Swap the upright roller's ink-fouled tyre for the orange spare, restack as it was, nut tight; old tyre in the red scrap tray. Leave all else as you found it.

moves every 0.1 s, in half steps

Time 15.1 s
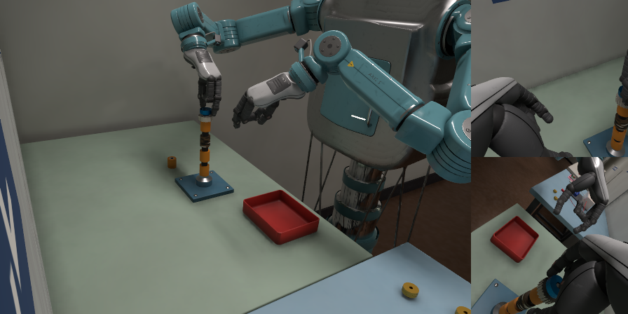C525 R484569481500600500546500411031t515517624i516583626m506544574e491538566 L509565445474587543586500552030t515484624i515422626m506457574e593551391

R474500531500516500500i500493500
R461500517500518500500i499491500
R458500495500518500500i499493499
R469500474500518500500i498498499
R493502461502518500500i498501500
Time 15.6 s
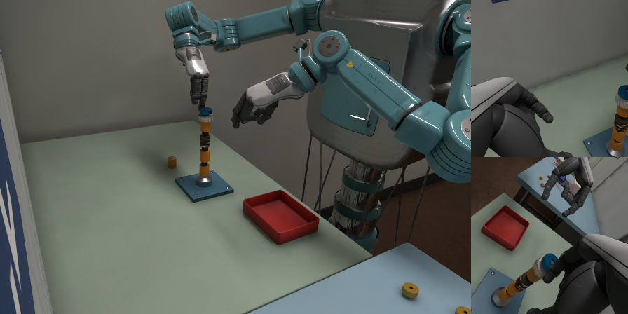C525 R476569483500600500533500405025t515517624i517570625m506544574e491538569 L509565445474587543586500552030t515484624i515422626m506457574e593551391

R511502459502518502500i497505501
R530502468500516500500i498508501e497500490
R545502480500514500500i499509501
R552502501500514500500i500506500
R546500522500514500500i501500500
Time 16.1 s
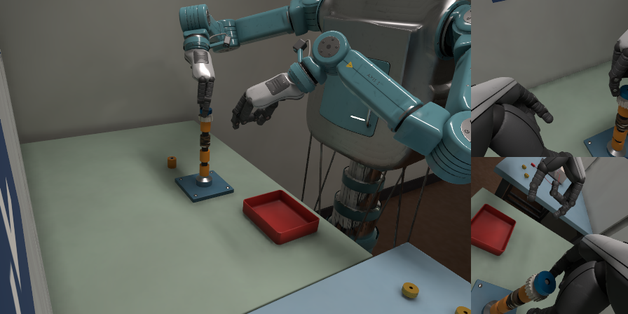C525 R483569476499600500518500402030t515517624i513580626m506544574e490538568 L509565445474587543586500552030t515484624i515422626m506457574e593551391

R523500537500516500500
R504502543500516498500i501495500
R485502538500516500500i501491499
R468502530502518500500i500489499
R457502508502518500500i499491499
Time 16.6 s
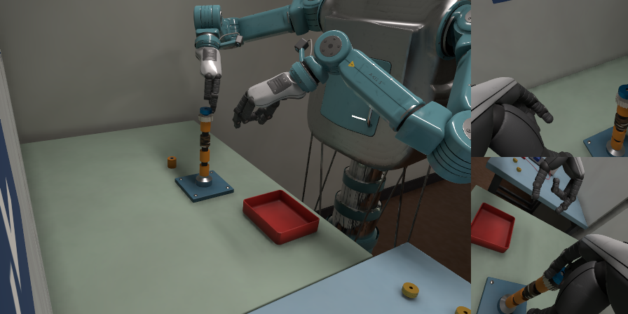C525 R485569485500600500505500400027t515517624i517574625m506544574e493537577 L509565445474587543586500552030t515484624i515422626m506457574e593551391

R459502487500518500500i498498500
R480502467500518500500i498502500
R497500459500518500500i498505501
R519500460500516500500i499507501
R535502466500516500500i499508501
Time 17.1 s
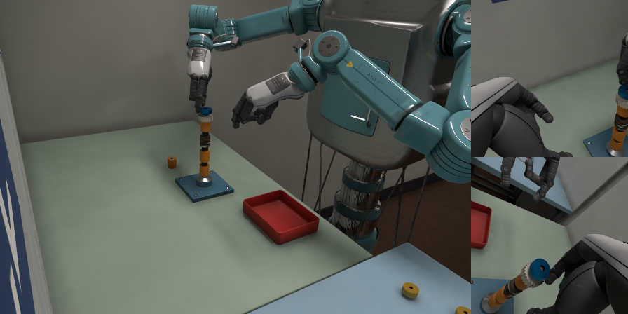C525 R479569479500600500489500401026t515517624i514572625m506544574e491538572 L509565445474587543586500552030t515484624i515422626m506457574e593551391

R548502484500514500500i500506501
R552500507500514500500i501501500
R537500527500516500500i502497500
R519502539500516500500i502495500
R499502540502516500500i501491500
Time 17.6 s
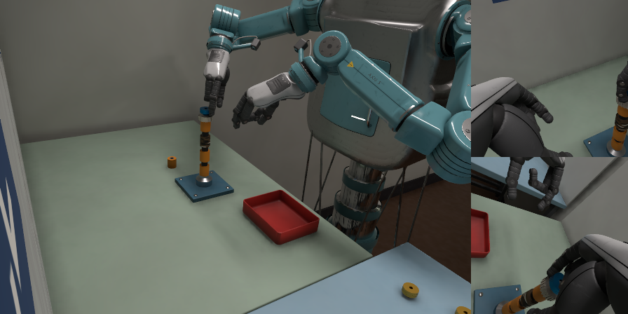C525 R490569480500600499475499403032t515517624i516584626m506544574e493539574 L509565445474587543586500552030t515484624i515422626m506457574e593551391

R479502536502518500500i499490499
R463502521502518500500i499492499
R458502500500518500500i498499499
R467502477500518500500i498503500
R483502461500518500500i498506501
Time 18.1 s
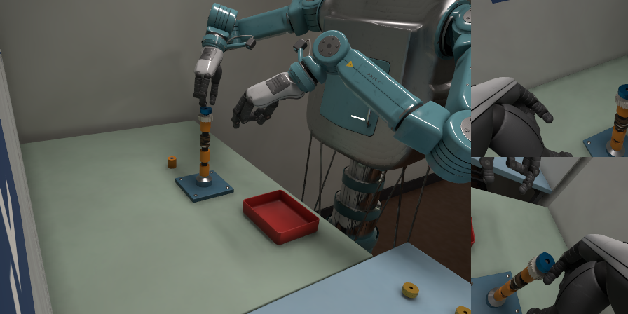C525 R482569484500600500461500408024t515517624i516568624m506544574e493539576 L509565445474587543586500552030t515484624i515422626m506457574e593551391

R504502456500516500500i498509501e488504452
R522500458500516500500i499509501
R540500471500514500500i500506501
R548500490500514500500
R543500514500516500500i501498500
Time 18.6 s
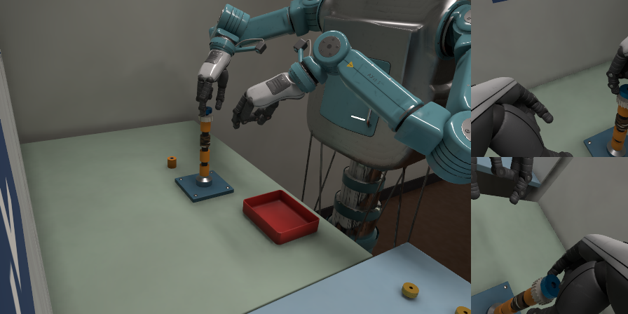C525 R488569476500600500448500414031t515517624i514583626m506544574e491541567 L509565445474587543586500552030t515484624i515422626m506457574e593551391

R531500528500516500500i501495500
R513502538502516500500i501491500
R493502541502518500500i500488499
R470500532502518500500i499489499
R458500515500518500500
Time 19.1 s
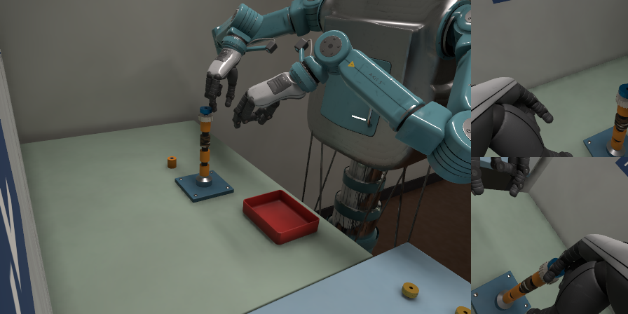C525 R492568482499600500438499421026t515517624i517572625m506544574e493541571 L509565445474587543586500552030t515484624i515422626m506457574e593551391

R461502491500518500500i498502500
R472502470500518500500i498505500
R487502458500516500500i498508501
R500502454500514498500i499510501
R502500458500508498500i500507501
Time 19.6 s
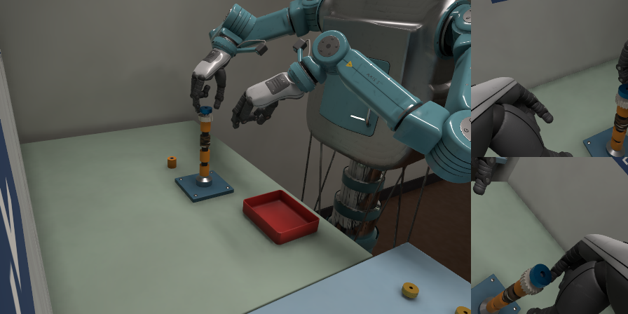C525 R484569479499600500427499432027t515517624i514574625m506544574e491542563 L509565445474587543586500552030t515484624i515422626m506457574e593551391

R494498471i501502500
R489498489i501500500
Ri501498500
hold
hold
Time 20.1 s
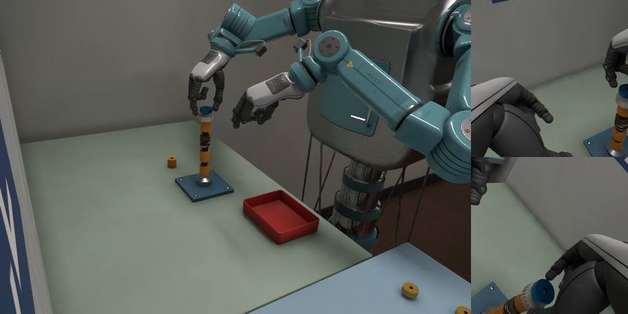C525 R483568473500600500425500434029t515517624i515577625m506544574e491542559 L509565445474587543586500552030t515484624i515422626m506457574e593551391

hold
R507502507
R519502513
R529500506
R539500497
